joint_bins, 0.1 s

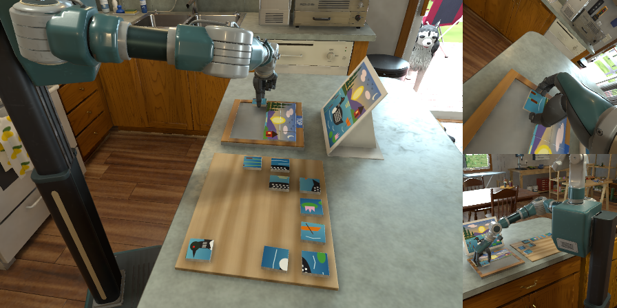R joints 83 13 -105 74 95 -36 -12, 576 141 980, -1 -1 -100, 35 94 -1, 46, tips 15 14 124, 24 74 126, 7 75 125, -10 42 57, -22 42 52. Torso joints 824. Base. Camera 287 -835 1472, 15 80 -58, 98 -20 -2

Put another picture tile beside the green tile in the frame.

127 129 127 129 125 130 132 81 128 128 128 128 128 128 128 128 128 128 128 128 128 128 128 128 128 128 128
